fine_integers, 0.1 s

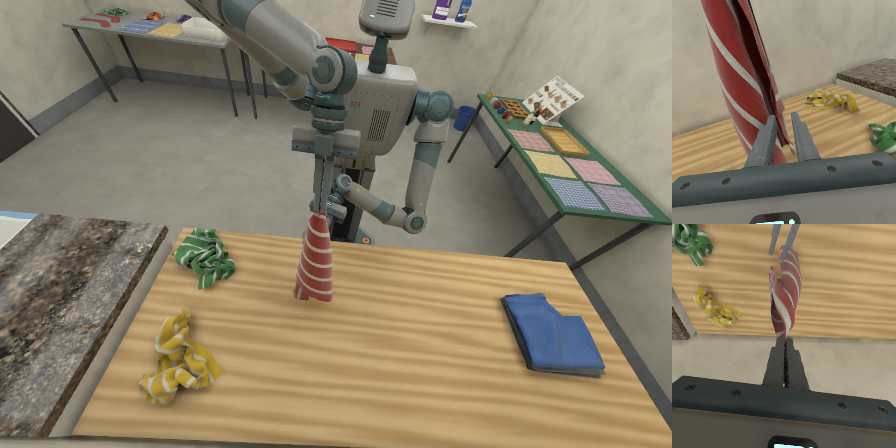R 628 -129 1342, 37 1 -93, 8 100 4, 3. L 533 -157 1051, 91 -33 -26, -34 -94 0, 25. Base. Camera 1011 -113 1752, -63 4 -77, -6 99 11
62761,-12928,134226,1259,27567,327,280,53313,-15672,105072,23056,-4076,17584,2522,0,0,0

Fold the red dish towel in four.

62766,-12935,134236,1257,27570,308,577,54341,-16143,104865,23061,-4076,17584,2522,-8,-2,2
